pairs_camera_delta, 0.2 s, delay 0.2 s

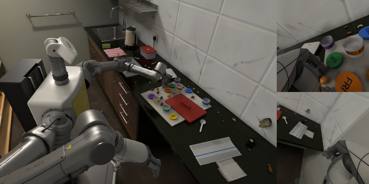R -10 243 566, -4 79 61, 100 3 3, 104, tips 9 -10 133, 25 112 135, 6 113 135, -11 113 131. L 216 -56 1438, -4 79 61, -50 51 -70, 36, tips 14 -24 134, 25 -77 135, 7 -77 135, -11 -43 72. Base. Camera 855, 4 -79 -61

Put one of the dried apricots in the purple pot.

R: position x=+0 y=+0 z=+0 rotation rx=+0.0 ry=+0.0 rz=+0.1 index index_x=+0 index_y=+0 index_z=+0 | L: position x=+0 y=+1 z=+0 rotation rx=+0.2 ry=+0.2 rz=-0.3 grip=-9 thumb thumb_x=+1 thumb_y=-4 thumb_z=+0 index index_x=+0 index_y=+4 index_z=+0 middle middle_x=-1 middle_y=+5 middle_z=+0 ring ring_x=+0 ring_y=+0 ring_z=+0 | base forward=+0 left=+0 turn_left=+0.0
